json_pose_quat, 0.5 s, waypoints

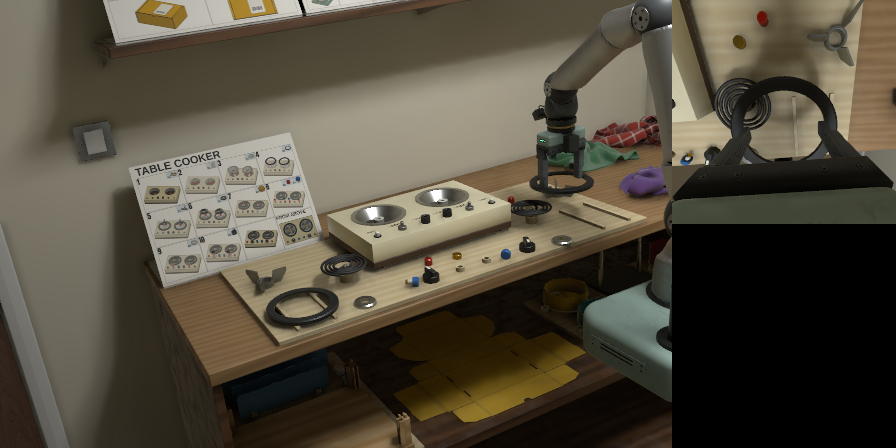R 460 -50 117, 0 -1 -100, 0 -100 1, 96. Base. Camera -796 1089 690, 86 -36 -36, -43 -90 -11
{"arm": {"position": [0.460, -0.050, 0.117], "rotation": [0.004, 1.000, 0.000, 0.001], "gripper": 0.096}, "base": [0.000, 0.000, 0.000]}

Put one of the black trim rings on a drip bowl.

{"arm": {"position": [0.531, 0.053, 0.122], "rotation": [0.003, 1.000, 0.001, 0.002], "gripper": 0.100}}
